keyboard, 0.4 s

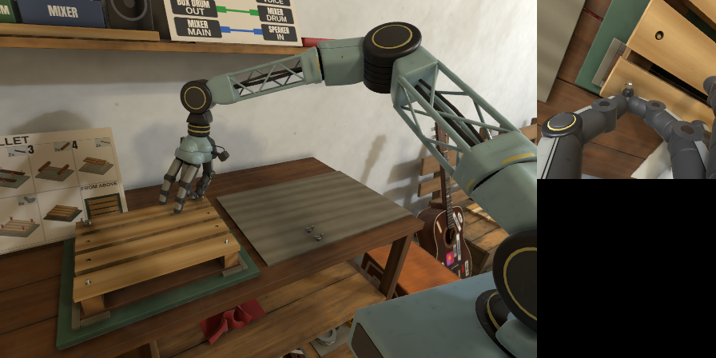R -189 432 753, -7 100 -6, -54 -9 -84, 0, tips 0 -10 175, 30 95 176, 0 10 177, -30 95 177. Base. Camera 546, 3 45 89, 100 -6 0

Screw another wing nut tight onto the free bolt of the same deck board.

> d3 r4 s6 i2 l3 thumb 0 -22 11 middle 0 36 21
